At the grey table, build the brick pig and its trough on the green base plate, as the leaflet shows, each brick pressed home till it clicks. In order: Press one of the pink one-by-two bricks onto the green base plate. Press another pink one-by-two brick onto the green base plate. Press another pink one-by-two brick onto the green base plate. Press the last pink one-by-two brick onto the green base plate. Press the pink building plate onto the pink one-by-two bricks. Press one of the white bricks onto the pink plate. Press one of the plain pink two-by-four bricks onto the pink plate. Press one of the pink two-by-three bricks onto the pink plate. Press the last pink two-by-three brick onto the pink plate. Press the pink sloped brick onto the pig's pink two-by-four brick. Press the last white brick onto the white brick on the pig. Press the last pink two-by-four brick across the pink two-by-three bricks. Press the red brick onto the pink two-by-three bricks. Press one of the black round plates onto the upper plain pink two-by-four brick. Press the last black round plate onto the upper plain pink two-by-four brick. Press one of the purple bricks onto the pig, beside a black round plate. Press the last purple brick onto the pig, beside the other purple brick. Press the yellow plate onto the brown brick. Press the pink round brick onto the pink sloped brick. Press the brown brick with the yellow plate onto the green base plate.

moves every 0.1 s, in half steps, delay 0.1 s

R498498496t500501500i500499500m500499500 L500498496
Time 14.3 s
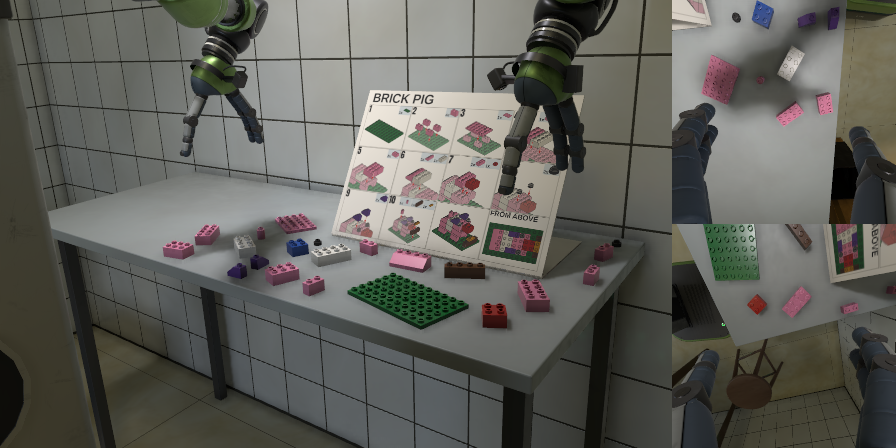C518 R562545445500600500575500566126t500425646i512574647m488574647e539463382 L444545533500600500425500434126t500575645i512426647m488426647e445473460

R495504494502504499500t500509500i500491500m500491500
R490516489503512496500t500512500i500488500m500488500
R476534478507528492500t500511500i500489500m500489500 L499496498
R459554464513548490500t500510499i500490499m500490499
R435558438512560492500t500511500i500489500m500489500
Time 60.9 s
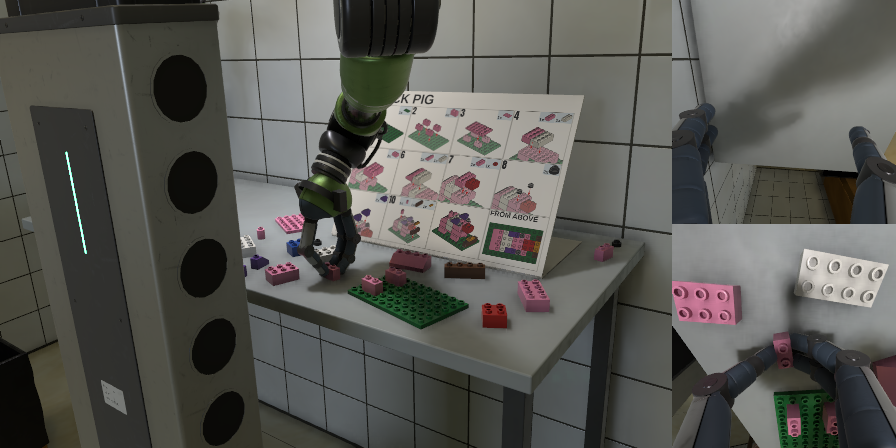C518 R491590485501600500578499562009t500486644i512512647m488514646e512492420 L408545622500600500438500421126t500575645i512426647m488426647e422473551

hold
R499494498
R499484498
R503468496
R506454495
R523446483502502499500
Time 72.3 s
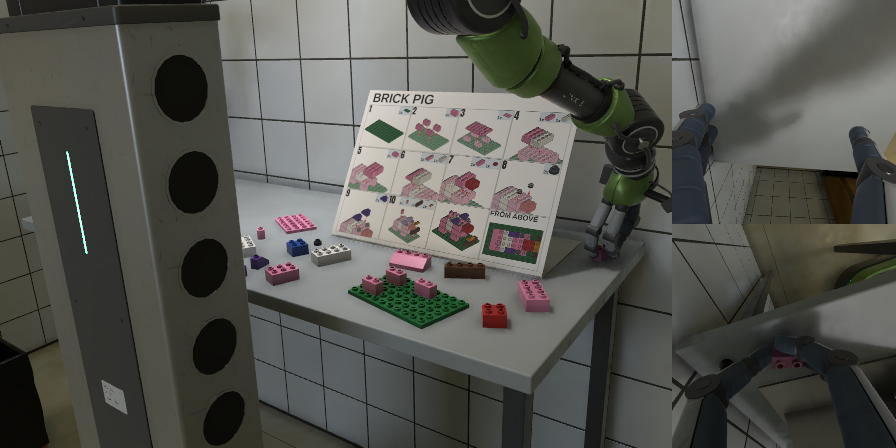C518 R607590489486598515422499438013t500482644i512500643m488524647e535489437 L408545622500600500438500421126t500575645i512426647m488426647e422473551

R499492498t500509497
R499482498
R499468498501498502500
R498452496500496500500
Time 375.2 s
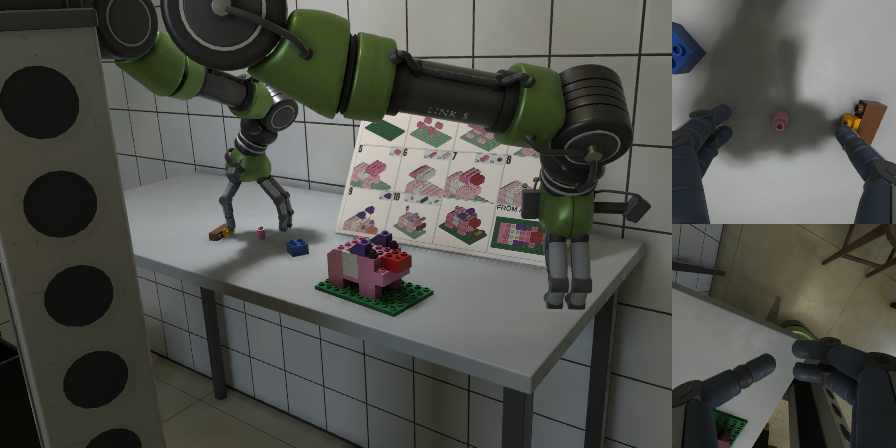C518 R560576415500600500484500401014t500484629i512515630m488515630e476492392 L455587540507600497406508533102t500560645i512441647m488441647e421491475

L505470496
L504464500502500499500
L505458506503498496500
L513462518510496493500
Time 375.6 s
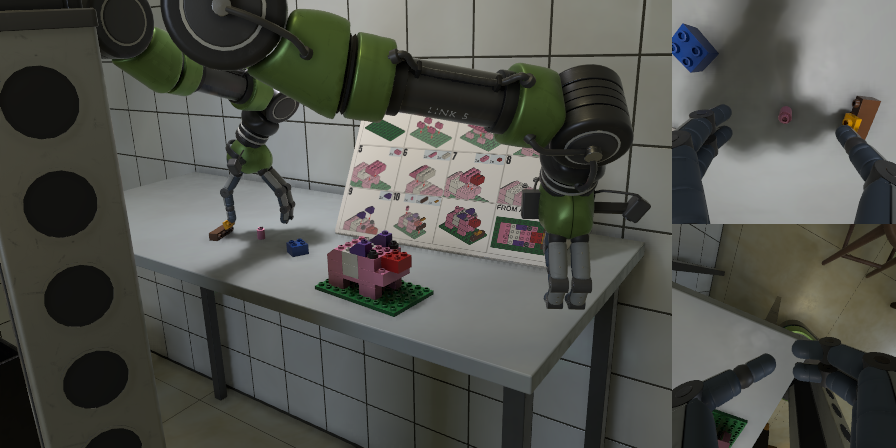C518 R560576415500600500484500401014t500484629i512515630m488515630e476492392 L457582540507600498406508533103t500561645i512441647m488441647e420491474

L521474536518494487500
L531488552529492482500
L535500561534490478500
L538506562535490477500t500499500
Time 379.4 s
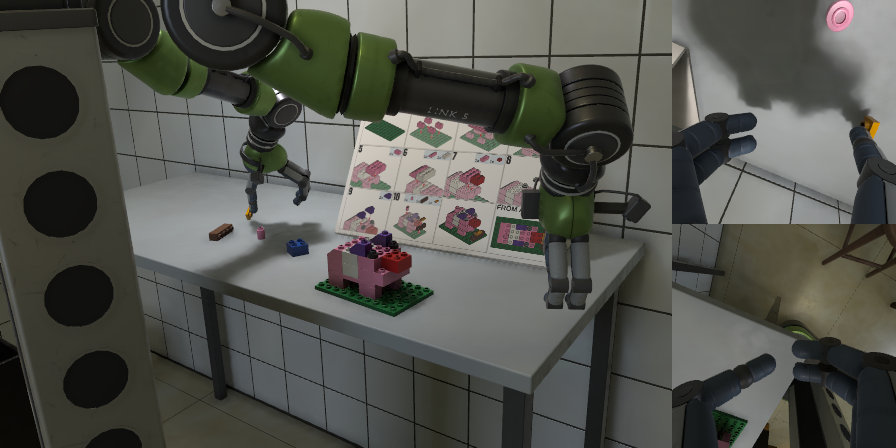C518 R560576415500600500484500401014t500484629i512515630m488515630e476492392 L468583558526591531406517528089t500576645i512470632m488469632e421491476

Lt500478506i500504503m500504503
Lt500472505i500512498m500512498
hold
Lt500485500i500507496m500507496
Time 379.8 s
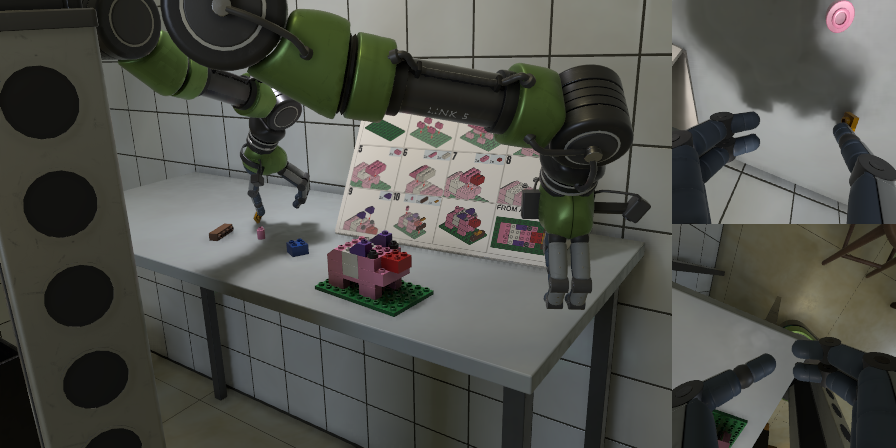C518 R560576415500600500484500401014t500484629i512515630m488515630e476492392 L468584558526591531406517528066t500555651i512472636m488473635e421491476

Lt500484495i500511491m500511491
Li500510492m500510492
Lt500490495i500509494m500509495
Lt500487494i500513497m500513498
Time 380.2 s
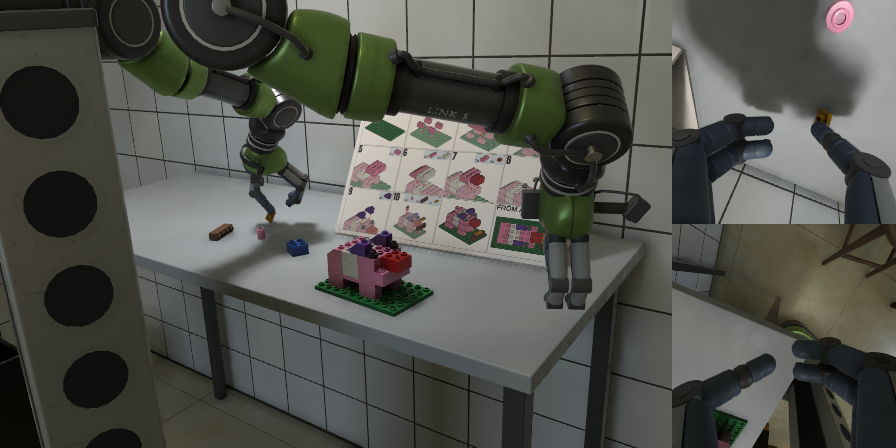C518 R560576415500600500484500401014t500484629i512515630m488515630e476492392 L468584558526591531406517528032t500534648i512485628m488485627e421491476

Lt500490495
Li500509499m500509499
Lt500499499i500505500m500506500
Lt500517498i500479506m500479506
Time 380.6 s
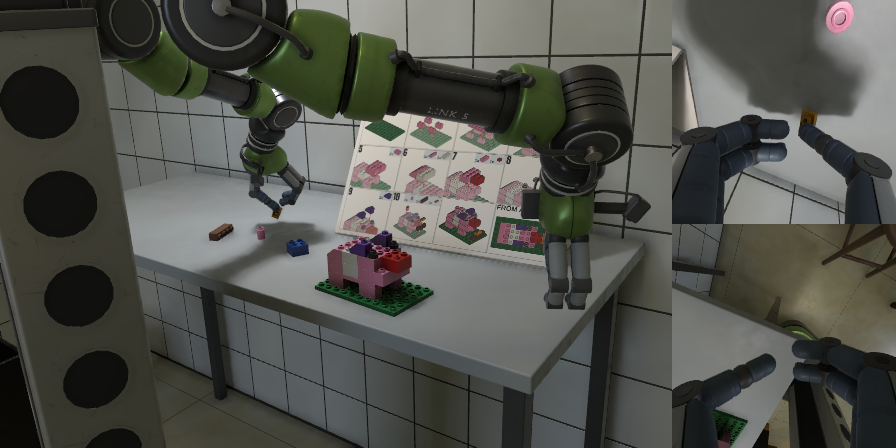C518 R560576415500600500484500401014t500484629i512515630m488515630e476492392 L468584558526591531406517528008t500522642i512497625m488497625e421491476

Lt500506485m500478505
L500498500501502497500t500504483
L497498499500504496500t500501484i500490501m500489501
L495500498497508488500t500501490
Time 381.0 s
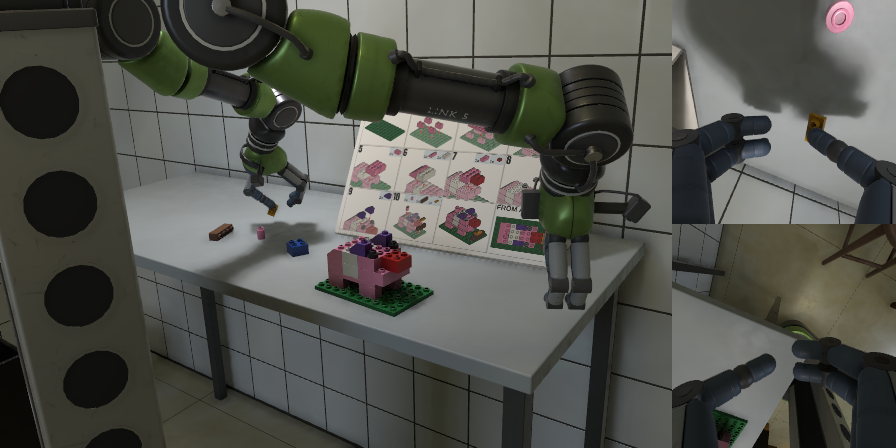C518 R560576415500600500484500401014t500484629i512515630m488515630e476492392 L468584558526591531406518528033t500529631i512479630m488479630e421491476

L490502498493514481500m500497500
L488502499492522473500t500499498
L484502499492526468500t500500502
L482504500490528465500t500500503
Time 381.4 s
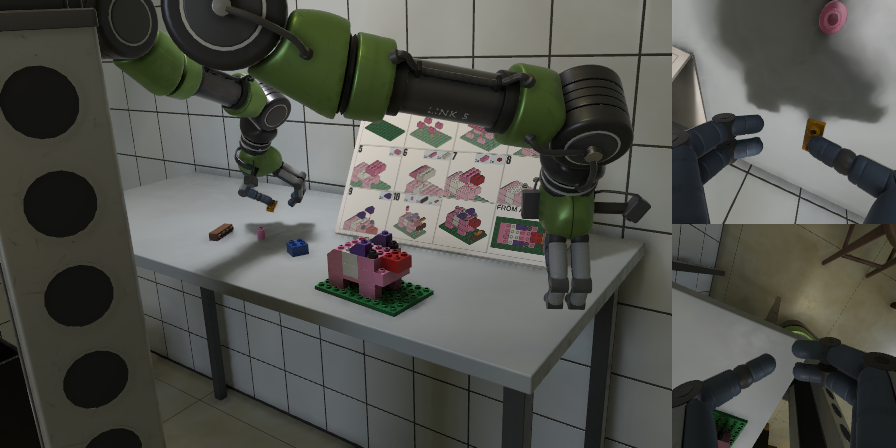C518 R560576415500600500484500401014t500484629i512515630m488515630e476492392 L467584558536590526410526534037t500528622i512474631m488474631e421491473

L482504500490528465500t500500504
L483504501492528464500t500499504
L484504503493528466500t500499504
L485502505494524472500t500499504
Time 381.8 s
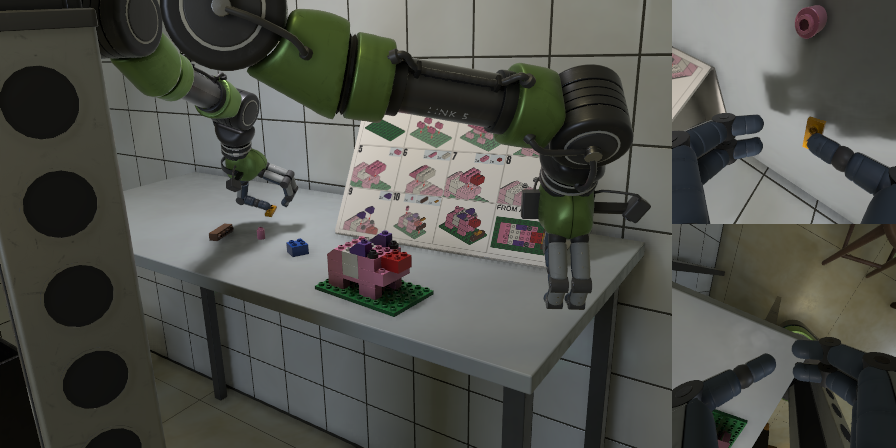C518 R560576415500600500484500401014t500484629i512515630m488515630e476492392 L465585557556582514423545545037t500529626i512474631m488474631e425491469

L486502504494518478500t500499503
L492504502498512486500t500499502
L496506500t500499501
L497508499t500499500
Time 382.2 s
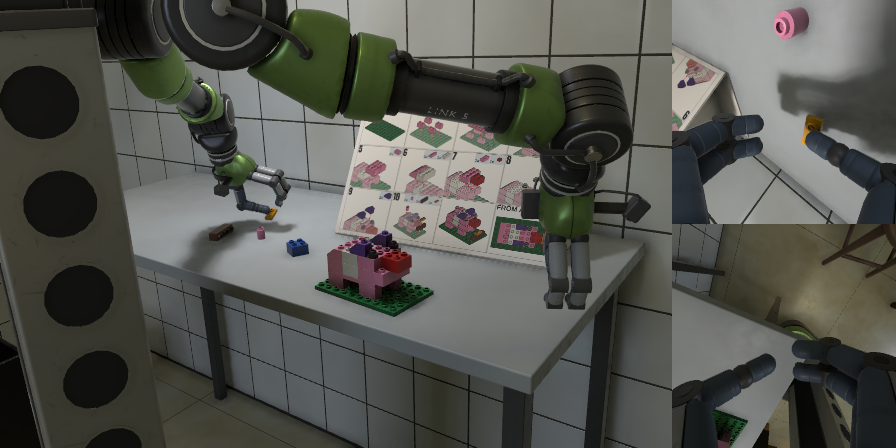C518 R560576415500600500484500401014t500484629i512515630m488515630e476492392 L463585558568573505435557551036t500528630i512474631m488474631e429491472

L499510498
L499512498
L499512498
L499512498
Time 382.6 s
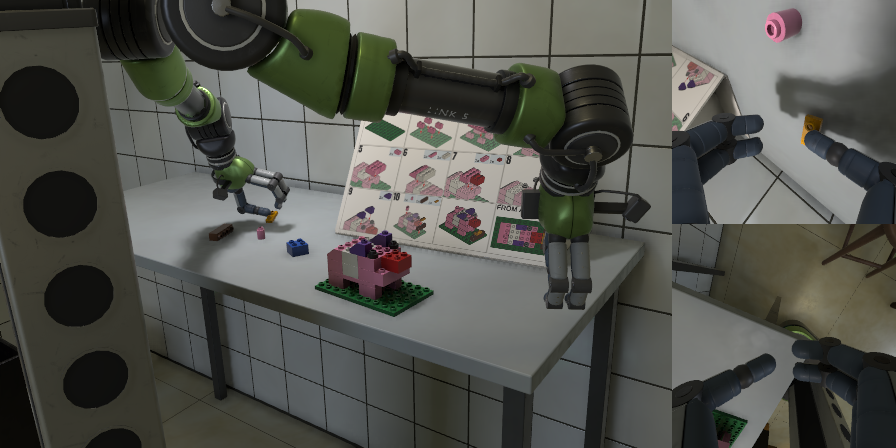C518 R560576415500600500484500401014t500484629i512515630m488515630e476492392 L463587558569572504437557552035t500527630i512474631m488474631e429492473

L499510498
L498508501
L498508501
L499508498t500501500
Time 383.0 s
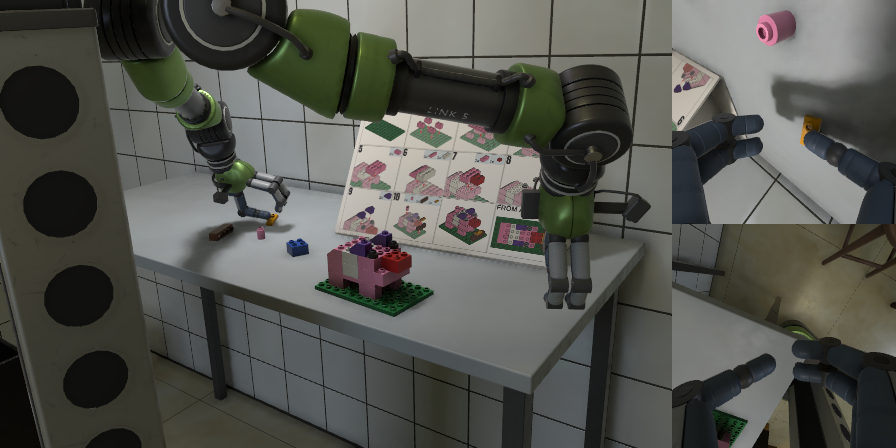C518 R560576415500600500484500401014t500484629i512515630m488515630e476492392 L463589558569572504437557552035t500526630i512474631m488474631e429492474

hold
Lt500503501
Lt500504501
hold
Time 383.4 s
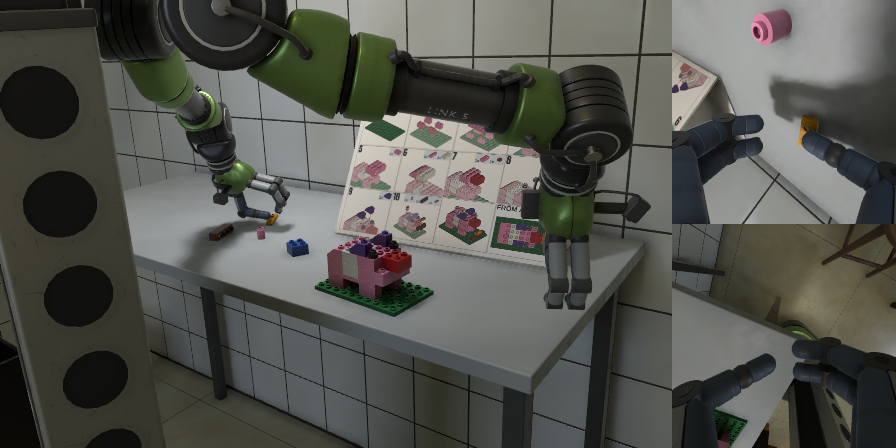C518 R560576415500600500484500401014t500484629i512515630m488515630e476492392 L463589558569573505436557552033t500524628i512474631m488474631e429492475

Lt500505502
hold
Lt500506503
hold
L501506497499498503500t500506503
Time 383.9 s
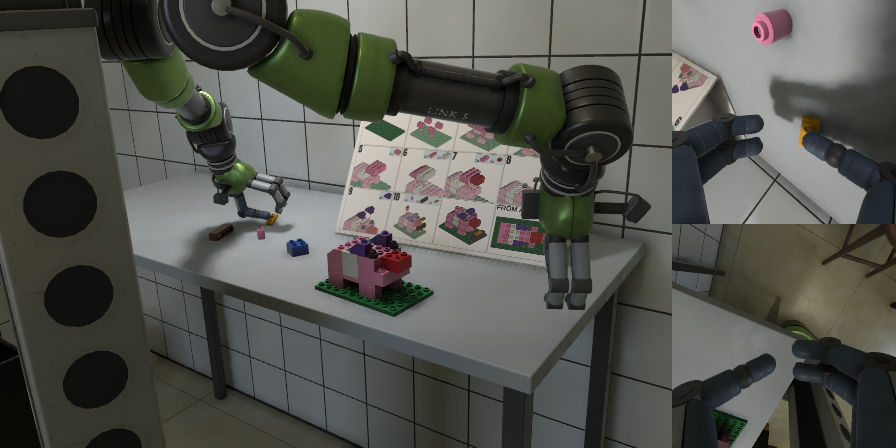C518 R560576415500600500484500401014t500484629i512515630m488515630e476492392 L463589558569573505436557552034t500525628i512474631m488474631e429492475

L501506497501496506500t500507503
L501508497504494514500
L503508496507490519500
L503510496510488526500t500508503
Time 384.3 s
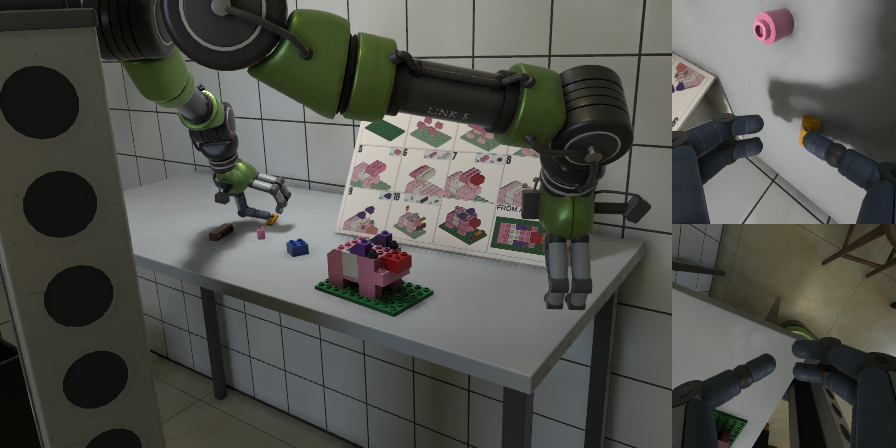C518 R560576415500600500484500401014t500484629i512515630m488515630e476492392 L463589558566575506434554551034t500525628i512474631m488474631e429492474

L503510496514486529500
L501510497514486529500t500509504
L502510499513488527500
L500508500510490522500t500510504
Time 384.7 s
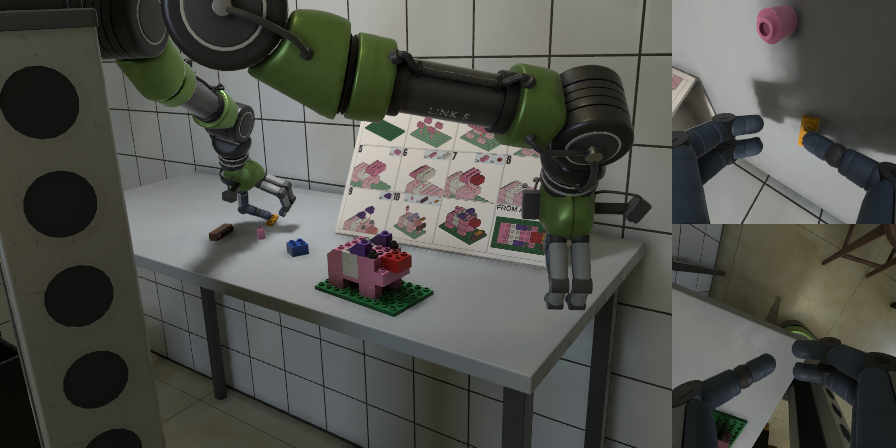C518 R560576415500600500484500401014t500484629i512515630m488515630e476492392 L464590558553583515423540550034t500525629i512474631m488474631e425491472

L498508501508492516500
L498510501t500510504
L498512501t500511504
L497514499
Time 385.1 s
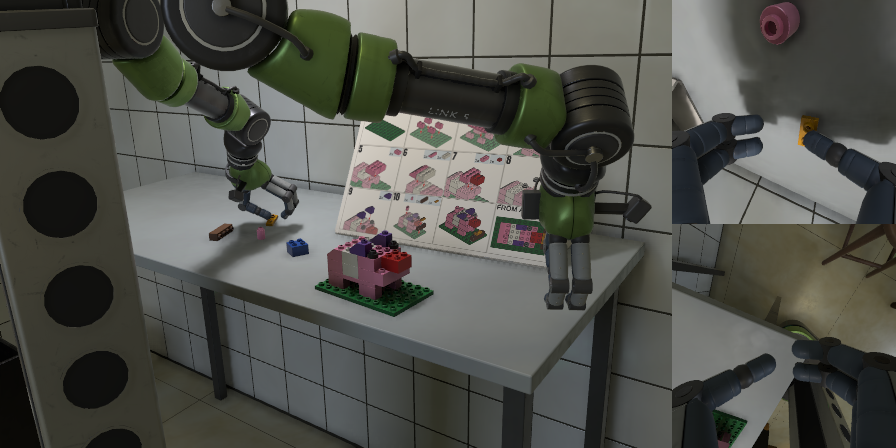C518 R560576415500600500484500401014t500484629i512515630m488515630e476492392 L464591559544587521417530547036t500528630i512474631m488474631e424491472

L496514497
L496518497t500508502
L496520497
L496520497t500508503
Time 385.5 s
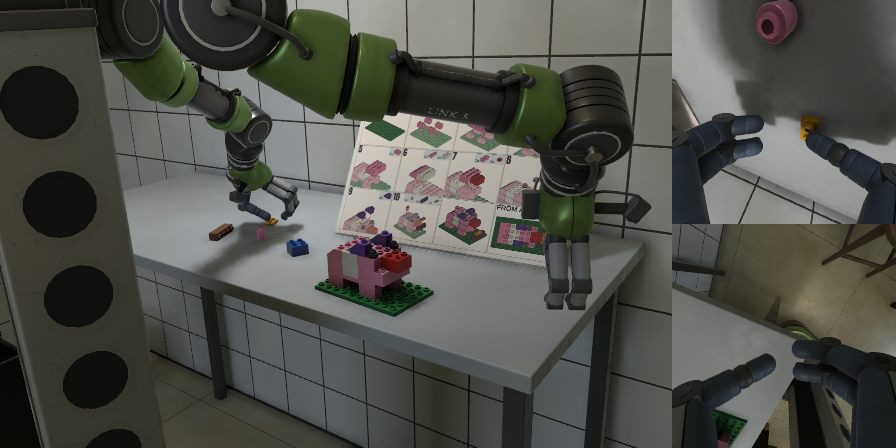C518 R560576415500600501484500401014t500484629i512515630m488515630e476492392 L464591559543588522417528547036t500528629i512474631m488474631e424491473

L498520496
hold
Lt500509505
hold
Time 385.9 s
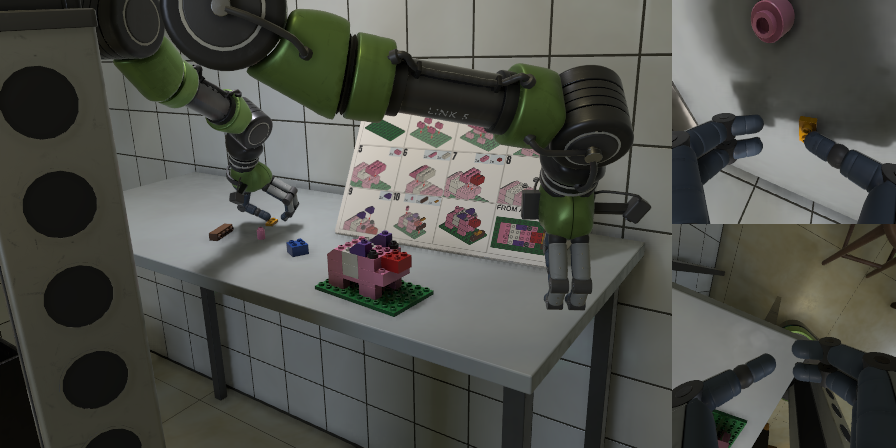C518 R560576415500600501484501401014t500484629i512515630m488515630e476492392 L464592559542588523417528548035t500526628i512474631m488474631e424491473

hold
L498512496t500510506
L499508498
L497502499t500510506
L498498501t500510506
L498494501
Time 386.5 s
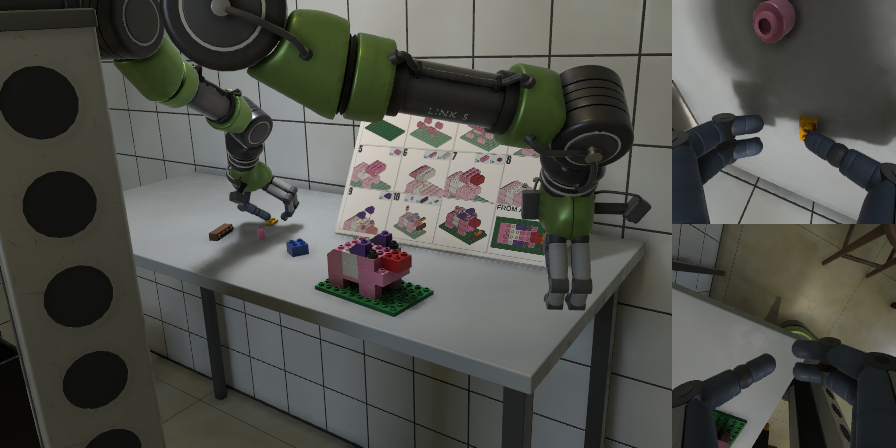C518 R560576415500600501484500401014t500484629i512515630m488515630e476492392 L464591559542588522417528547036t500527629i512474631m488474631e424491473

L498488501
L498482501
L498476501t500501499
L500470500t500493496
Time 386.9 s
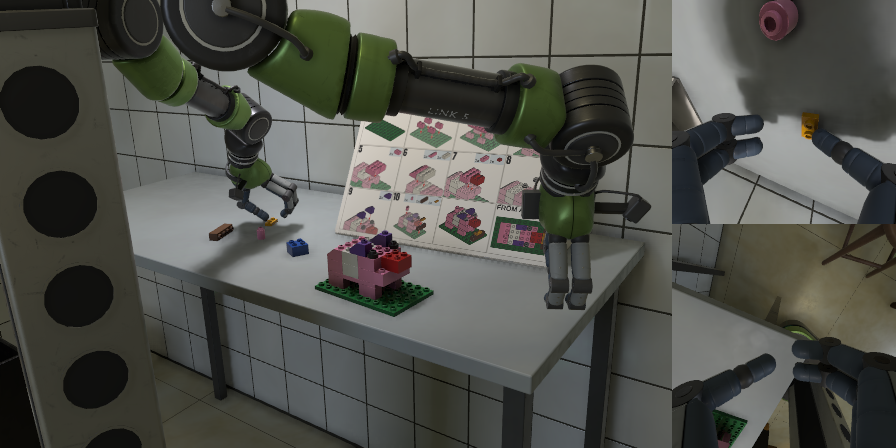C518 R560576415500600500484500401014t500484629i512515630m488515630e476492392 L464590559543588522417529547044t500535634i512474631m488474631e423491472

L499470498t500492496
L499478498t500494497
hold
hold
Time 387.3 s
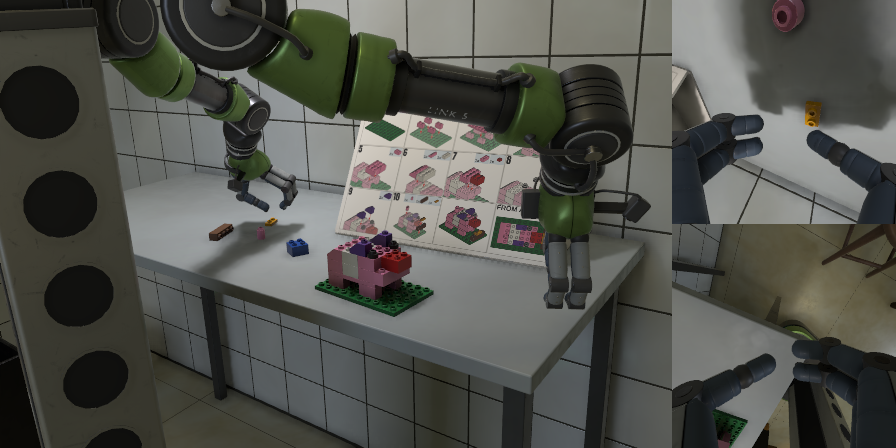C518 R560576415500600500484500401014t500484629i512515630m488515630e476492392 L464585559543588522417529547037t500528630i512474631m488474631e422491470

hold
hold
R500488500 L506496489498498501500
R499472498 L513492476499492503500
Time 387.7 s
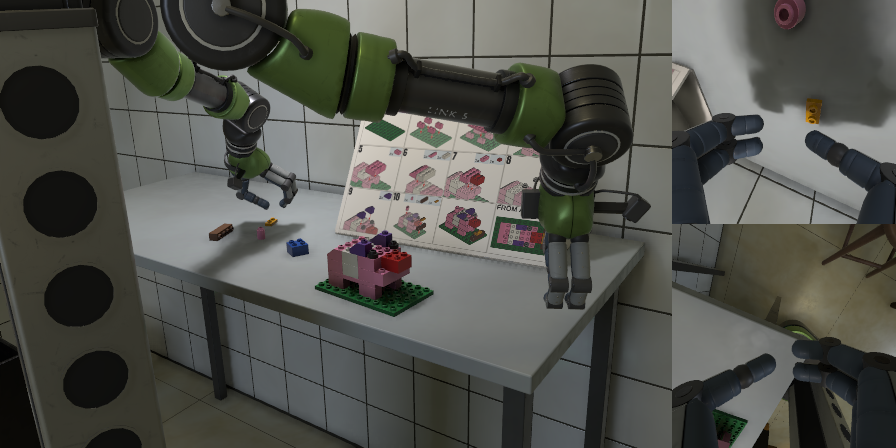C518 R560576415500600500484500401014t500484629i512515630m488515630e476492392 L464585559543588522417529547036t500527630i512474631m488474631e422491470

R499448498 L526486452498484505500
R497430499 L539482428495474509500
R497430499 L555476401493462512500
R497444499 L566470383489452514500
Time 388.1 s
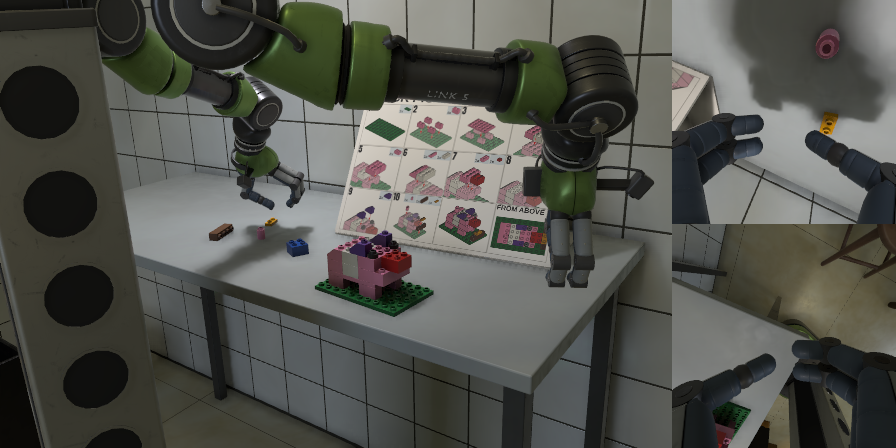C518 R560568415500600500484500401014t500484629i512515630m488515630e474491392 L469583551538589524412527538036t500527630i512474631m488474631e418490469

R499466498 L574466370487444515500
L576464365483438517500
R500494500 L579464361483434510500
L579464361481430502500
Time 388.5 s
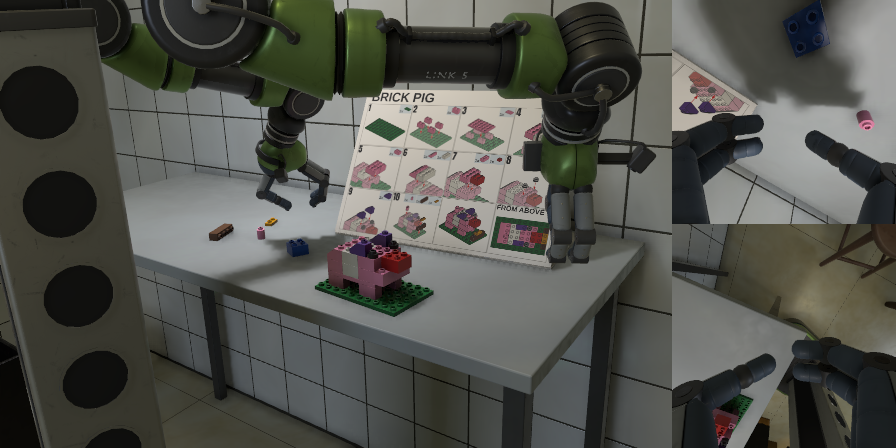C518 R560563415500600500484500401014t500484629i512515630m488515630e472491392 L480578532523593527403521507036t500527630i512474631m488474631e413490477

L578464360476430491500
L576464360471430485500
L574464361465432486500
L575464363460436490500
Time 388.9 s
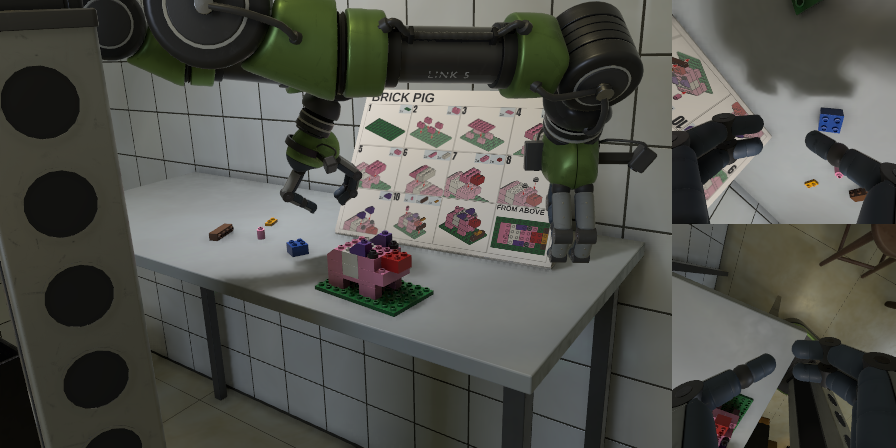C518 R560563415500600500484500401014t500484629i512515630m488515630e473491392 L493572510516596524408524468036t500527630i512474631m488474631e418492484

L578464364458438495500
L577464369458444500500
L571468378464450508500
L563470393472460515500
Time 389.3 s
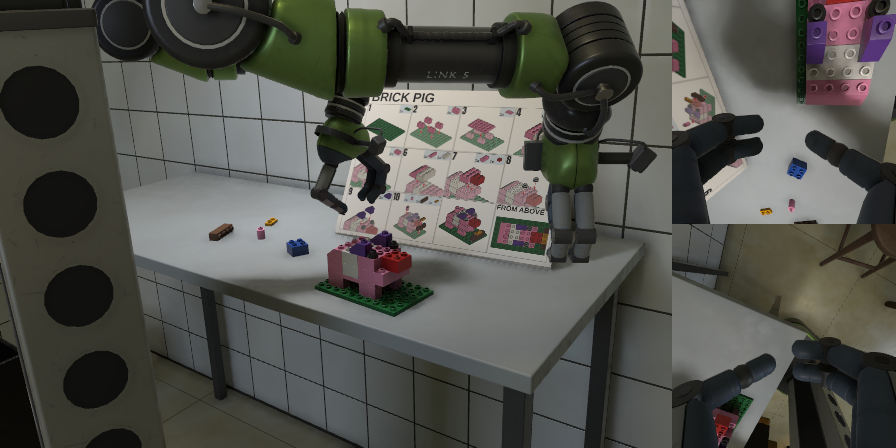C518 R560563415500600500484500401014t500484629i512515630m488515630e473491392 L505567489513599509425516435036t500527630i512474631m488474631e425492486

L548478420481470520500
L534484446490482520500
L518492472495490513500
hold
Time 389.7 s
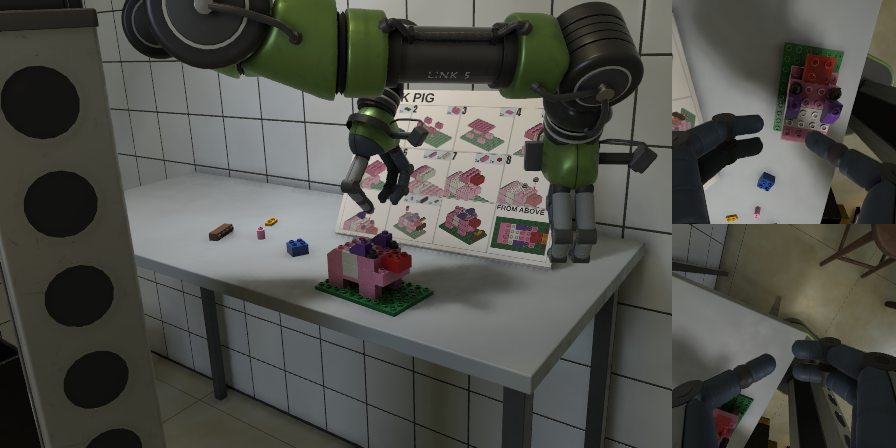C518 R560563415500600500484500401014t500484629i512515630m488515630e473491392 L512564476502600501436502423036t500527630i512474631m488474631e437492487

L500498496
hold
hold
hold
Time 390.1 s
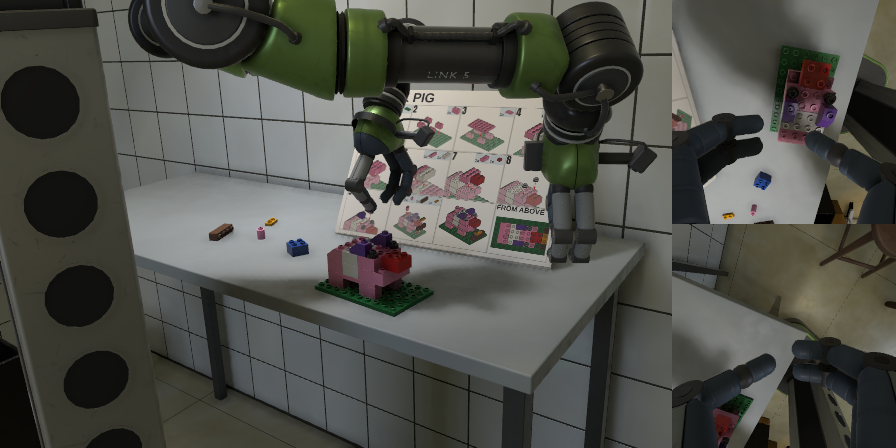C518 R560563415500600500484500401014t500484629i512515630m488515630e472491392 L513564475500600500437500423036t500527630i512474631m488474631e439492487

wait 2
B499506504
B498516511
B496529519
B495539526
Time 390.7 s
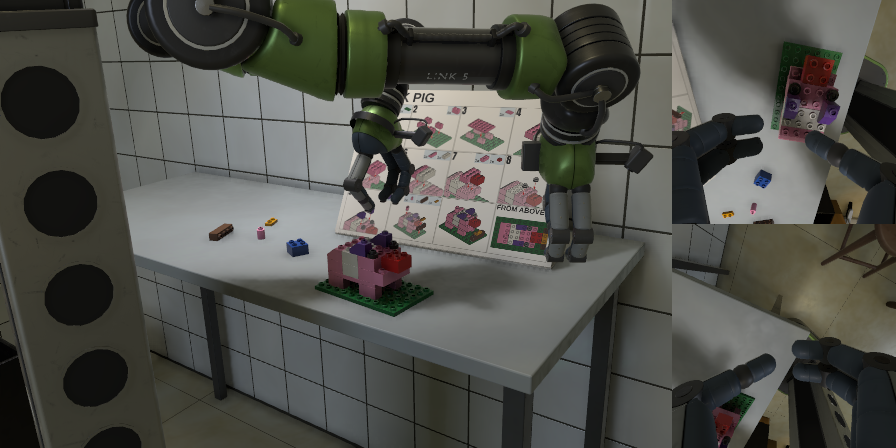C518 R559563418499600501485501401014t500484629i512515630m488515630e471491395 L511564477500600501438501422036t500527630i512474631m488474631e437492489

B493549532
B492557537
B490562540
L499498498 B490565543
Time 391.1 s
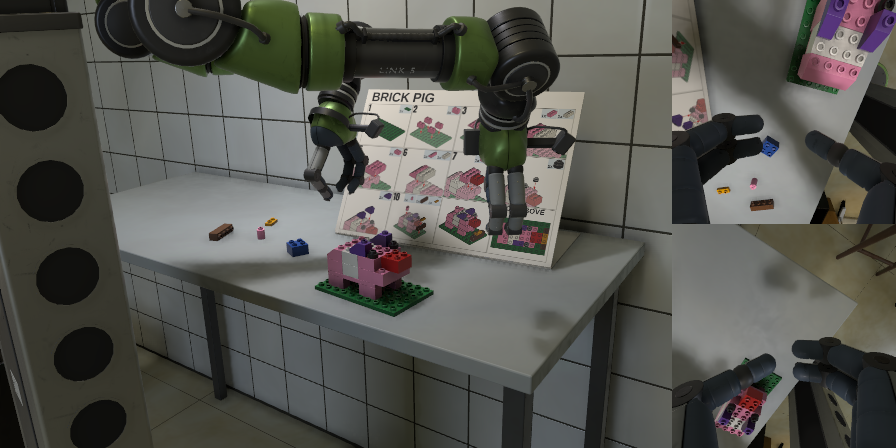C518 R546563444500600500494500400014t500484629i512515630m488515630e461491412 L493564499500600500445500417036t500527630i512474631m488474631e418492503

L499498498500500500500 B489566544
L499498498 B490565543
B490561541
B491556537
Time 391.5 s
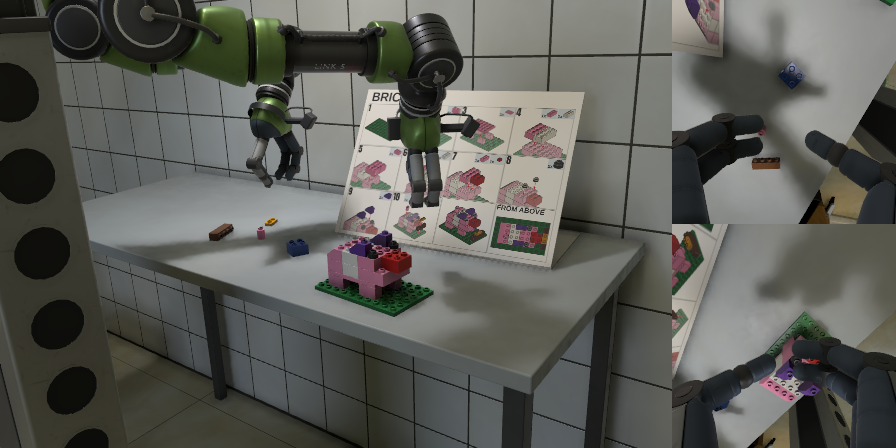C518 R524563478500600500507500400014t500484629i512515630m488515630e444491435 L465564526500600500456500410036t500527630i512474631m488474631e390492520

B492549532
R500500496500500500500 B494540526
B496529520
B498517512
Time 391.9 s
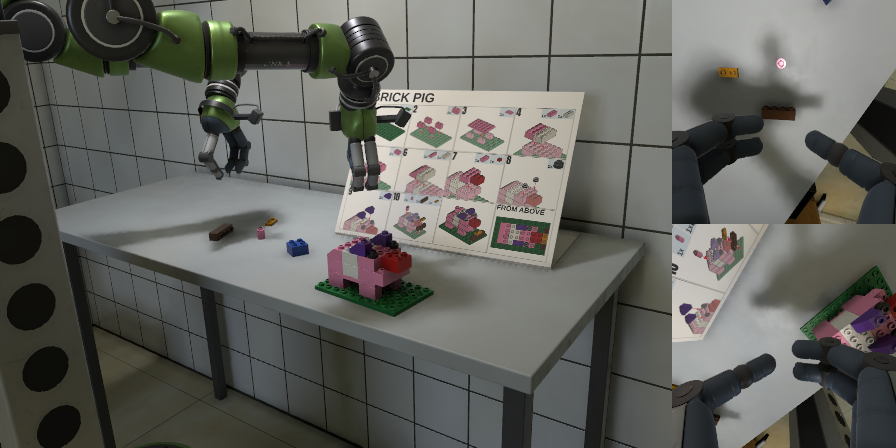C518 R504562502500600500517500401014t500484629i512515630m488515630e429491451 L440564544500600500465500406036t500527630i512474631m488474631e367492530

hold
hold
hold
hold
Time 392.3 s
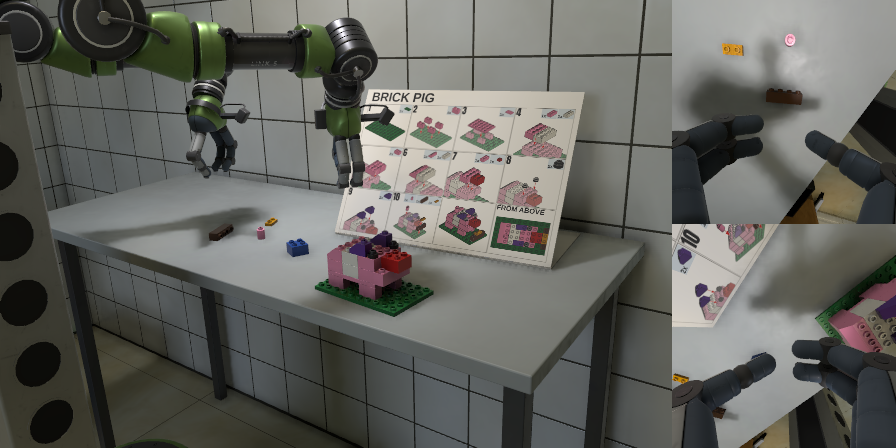C518 R500563506500600500519500402014t500484629i512515630m488515630e426491455 L436564547500600500467500406036t500527630i512474631m488474631e363492532

hold
hold
hold
hold
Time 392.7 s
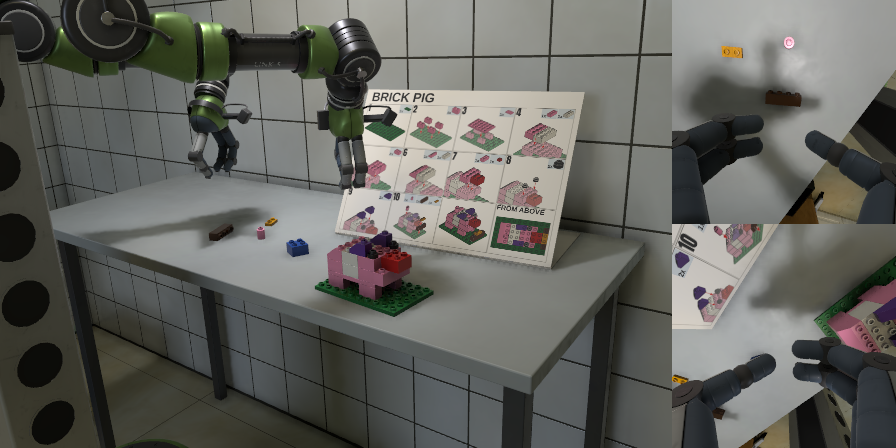C518 R501563506500600500519500402014t500484629i512515630m488515630e426491454 L436564546500600500467500406036t500527630i512474631m488474631e363492532

hold
hold
Lt500503503i500497503m500497503
Lt500516512i500485512m500485512
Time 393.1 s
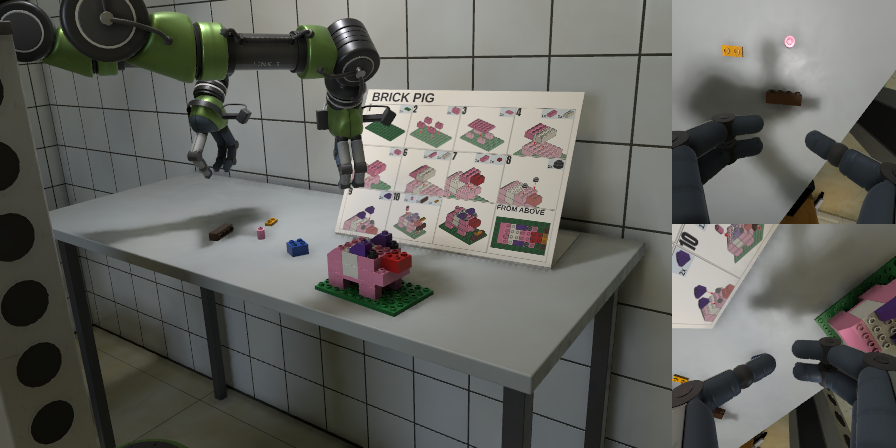C518 R500563506500600500519500402014t500484629i512515630m488515630e426491454 L436564546500600500467500406036t500527630i512474631m488474631e363492532

Lt500533517i500467517m500467517
Lt500538513i500459512m500459512
Lt500531505i500472505m500472505
Lt500516499i500487500m500487500
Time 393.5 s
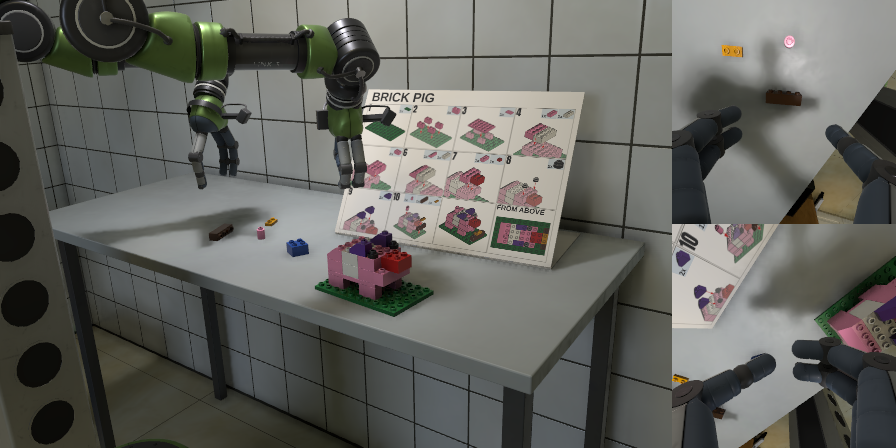C518 R500563506500600500519500402014t500484629i512515630m488515630e426491454 L436564546500600500467500406097t500557647i512443648m488443647e363492532

Lt500508498i500493499m500493499
hold
Lt500500499i500500499m500500499
L497506499t500490500i500511500m500511500
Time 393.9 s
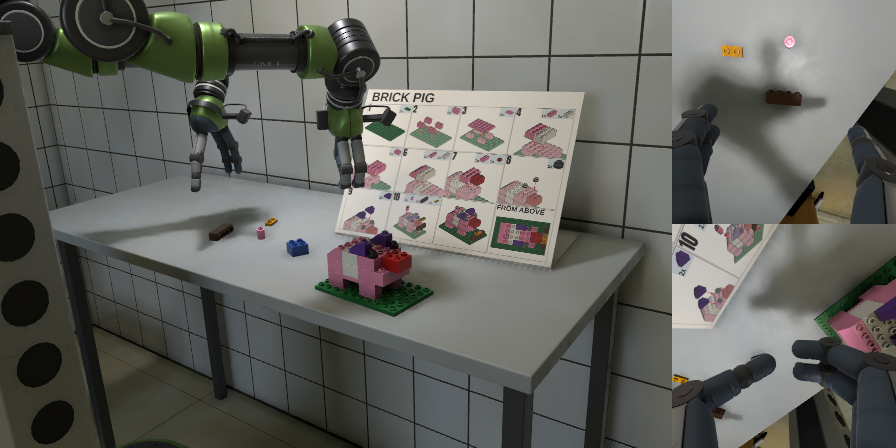C518 R500563506500600500519500402014t500484629i512515630m488515630e426491454 L436564546500600500467500406126t500575646i512427647m488427647e363492532

L497514499t500488500i500511500m500512500
L499534498t500488500i500510500m500510500
L501554497t500496501i500502500m500502500
L503570496t500500499
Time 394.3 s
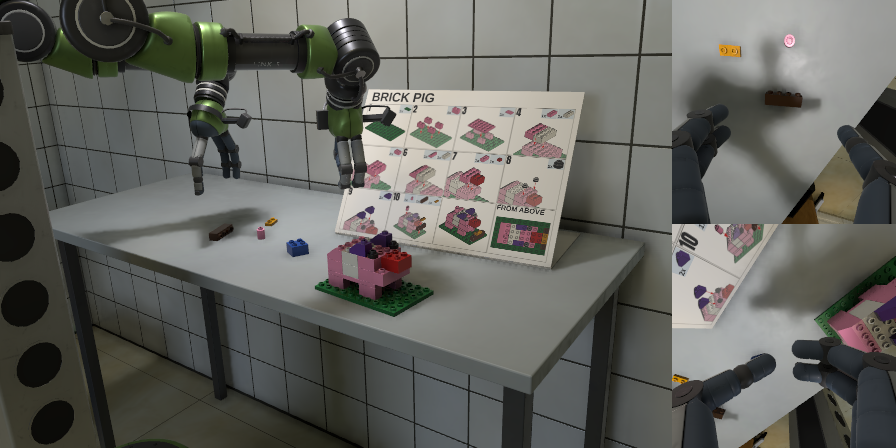C518 R500563506500600500519500402014t500484629i512515630m488515630e426491454 L436567546500600500467500406105t500562646i512439647m488440647e363492532

L502576495t500497500i500501500m500502500
L500566496500498500500t500487501i500509501m500510501
L500550496t500499500i500499500m500500499
L499532498t500497500i500502500m500502500
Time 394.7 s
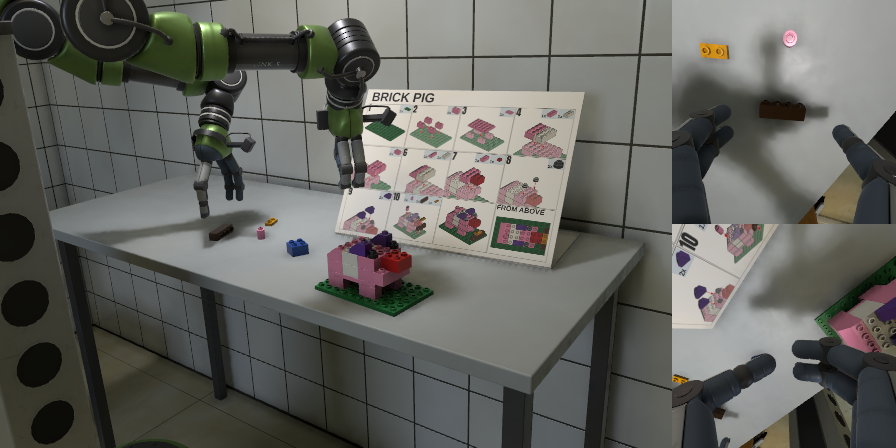C518 R501563506500600500519500402014t500484629i512515630m488515630e426491454 L437578546499600500467500406095t500555646i512443648m488444647e367492534

Lt500505499i500498499m500497499
hold
hold
hold
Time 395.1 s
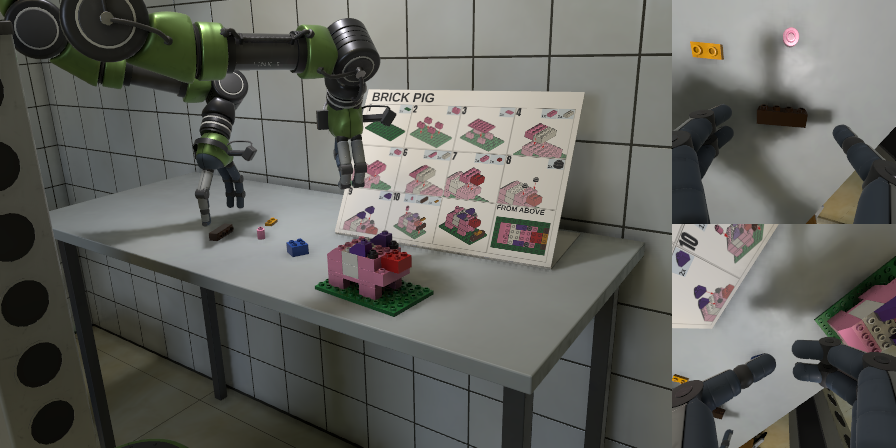C518 R500563506500600500519500402014t500484629i512515630m488515630e426491454 L437581546500600500468500405101t500559646i512441647m488441647e369491534

L497510499t500495500i500505500m500506500
L497522499t500488500i500512500m500512500
L497538499500502500500m500512500
L498546501t500498500i500502500m500502500
L497546499t500494500i500505500m500505500
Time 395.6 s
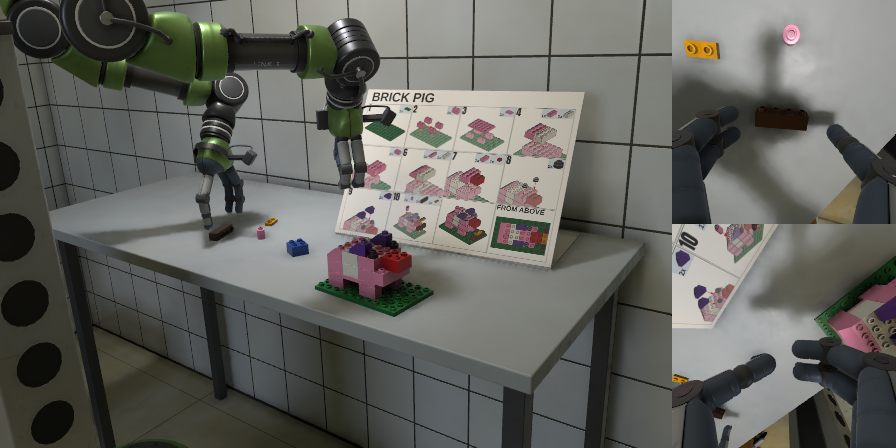C518 R500563506500600500519500402014t500484629i512515630m488515630e426491454 L437584546500600500468500405082t500550646i512450647m488451646e370491535

L500536500t500498500i500501500m500502500
L497524499t500493500i500505500m500506500
Lt500500499i500501500m500501500
Lt500501500i500501500
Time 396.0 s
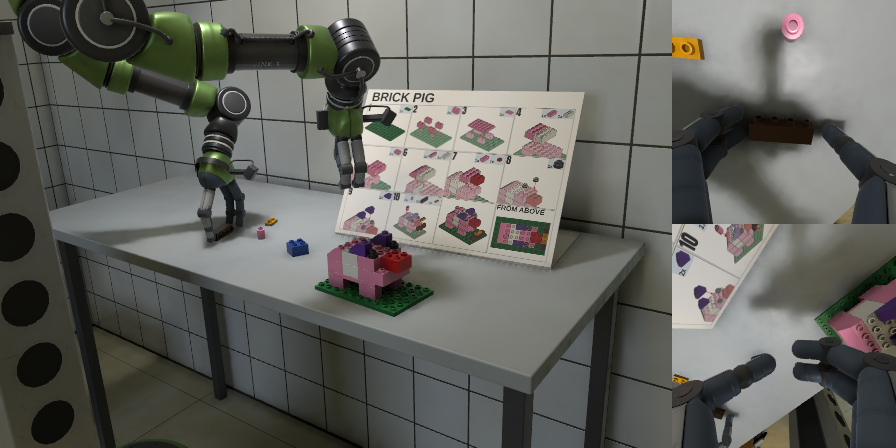C518 R501563506500600500519500402014t500484629i512515630m488515630e426491454 L437591546499600500467500406075t500546646i512453647m488454646e374490536

hold
Lm500499500
hold
Lt500491500i500508500m500509500
Lt500488500i500512500m500512500
Lt500488500i500512500m500512500
